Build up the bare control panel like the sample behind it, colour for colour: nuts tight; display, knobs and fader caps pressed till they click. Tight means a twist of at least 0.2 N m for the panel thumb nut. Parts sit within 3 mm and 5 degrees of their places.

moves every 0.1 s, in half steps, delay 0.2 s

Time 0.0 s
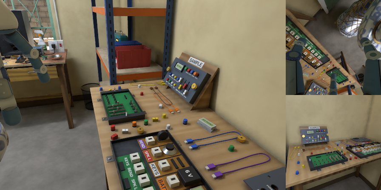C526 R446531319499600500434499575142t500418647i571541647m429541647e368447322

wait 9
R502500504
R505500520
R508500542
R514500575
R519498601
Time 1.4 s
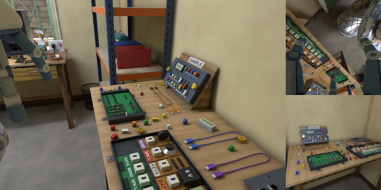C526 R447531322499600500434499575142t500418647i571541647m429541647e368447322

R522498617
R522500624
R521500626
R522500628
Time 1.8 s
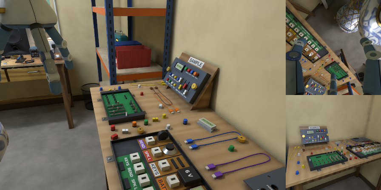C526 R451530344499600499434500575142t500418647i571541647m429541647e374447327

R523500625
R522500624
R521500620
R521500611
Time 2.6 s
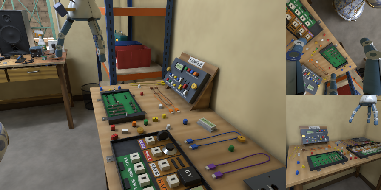C526 R460531393499600500434499575142t500418647i571541647m429541647e393451349

hold
hold
hold
R500498500
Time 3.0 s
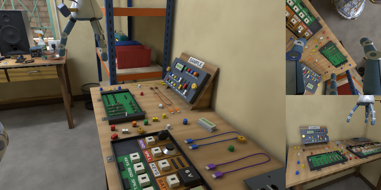C526 R460531395499600500434499575142t500418647i571541647m429541647e394452351

R500488500e498490501
R500474500e498474501
R500462500e500462500
R500462500e500458500
R500470500e500468500
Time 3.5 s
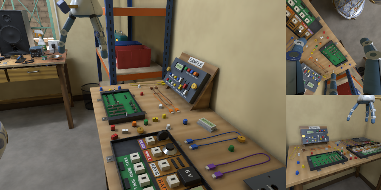C526 R460528395499600501434499575142t500418647i571541647m429541647e394449351

Re500484500
hold
hold
hold
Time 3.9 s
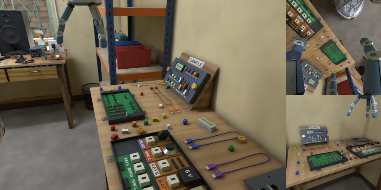C526 R460522395499600501434499575142t500418647i571541647m429541647e394442351

hold
B501500499
B506500495
B513500488
B519500482
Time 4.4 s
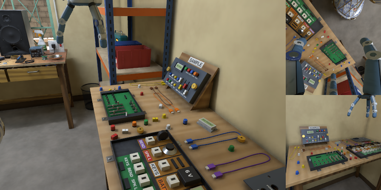C526 R461521395499600501434499576142t500418647i571541647m429541647e394443351

B525499477
B530499473
R502500499 B534499469
B538499465
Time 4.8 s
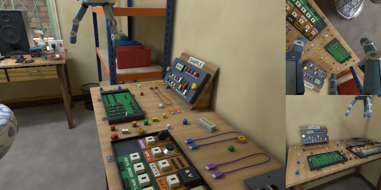C526 R472521395499600501439499579142t500418647i571541647m429541647e402443354

B541499462
B542498461
B543498461
B543498461
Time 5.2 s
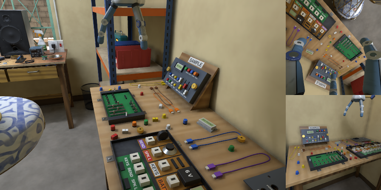C526 R493522393499600501448499585142t500418647i571541647m429541647e418443360

B541499462
B538499465
B535499468
B531499472
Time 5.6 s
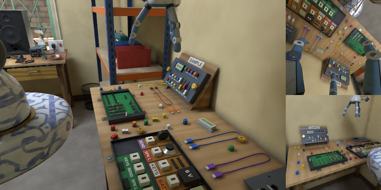C526 R515522389499600501458499591142t500418647i571541647m429541647e437443365

B526499476
B520500482
B514500487
B507500493
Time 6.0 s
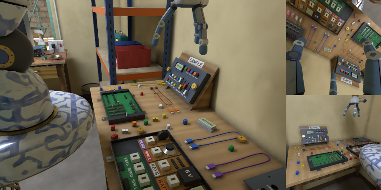C526 R530522384499600501466499594142t500418647i571541647m429541647e451443367

hold
hold
hold
hold
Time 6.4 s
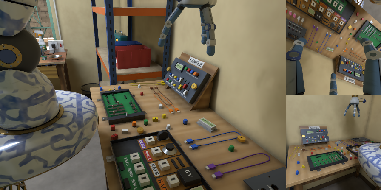C526 R533522383499600501468499595142t500418647i571541647m429541647e455443367

hold
hold
R495508513500502500500t500505500i495497500m505497500
R489520529t500511500i491495500m509495500
R481534550500504500500t500511500i490494500m510494500
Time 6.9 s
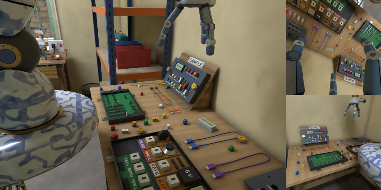C526 R533522383499600501468499595142t500418647i571541647m429541647e455443367

R475544566t500509500i491495500m509495500
R471552577500504500500t500507500i491495500m509495500
R468558585t500506500i491495500m509495500
R465560588500504500500t500505500i491495500m509495500
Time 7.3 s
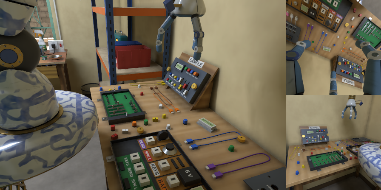C526 R529529393499600501470499595122t500430647i560534647m440534647e455443370

R468558589t500506500i491495500m509495500
R467558587502502499500t500507500i491495500m509495500
R467560587502504499500t500508500i490494500m510494500
R467560587t500508500i490494500m510494500
